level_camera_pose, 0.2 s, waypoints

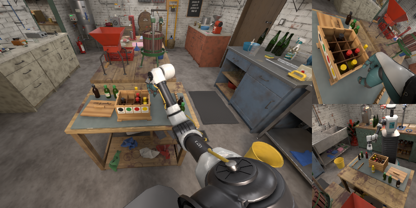R -19 464 617, 0 100 0, -62 0 79, 18, tips 15 24 125, 15 71 126, 7 43 74, -10 40 66, -22 39 59. Base. Head -35 40. Camera 664, 1 67 74, 100 -2 0
R495616404500600500438500579018t500500500i500500500m500500500r500500500l500500500 B500500500 E500500

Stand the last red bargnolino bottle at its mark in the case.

R503616402500600500426500567018t500501500l501500499
